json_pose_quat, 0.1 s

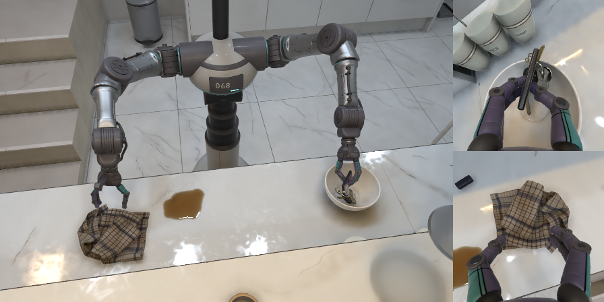R 495 -348 102, 45 -15 -88, -20 -98 6, 54, tips 0 -33 96, 8 32 97, -8 32 97. L 509 273 95, 76 -11 -64, -45 -81 -39, 1, tips 0 5 95, 8 -6 97, -8 -8 96. Camera 968 -122 863, -62 9 -78, 14 99 0
{"right": {"position": [0.495, -0.348, 0.102], "rotation": [0.055, 0.966, -0.092, 0.236], "gripper": 0.054, "thumb": [0.000, -0.033, 0.096], "index": [0.008, 0.032, 0.097], "middle": [-0.008, 0.032, 0.097]}, "left": {"position": [0.509, 0.273, 0.095], "rotation": [0.081, -0.856, 0.299, -0.414], "gripper": 0.001, "thumb": [0.000, 0.005, 0.095], "index": [0.008, -0.006, 0.097], "middle": [-0.008, -0.008, 0.096]}}

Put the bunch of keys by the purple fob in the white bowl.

{"right": {"thumb": [0.000, -0.034, 0.097]}, "left": {"position": [0.512, 0.272, 0.113], "rotation": [0.077, -0.883, 0.308, -0.345], "gripper": 0.000, "thumb": [0.000, -0.009, 0.087], "index": [0.008, 0.007, 0.090], "middle": [-0.008, 0.005, 0.091]}}
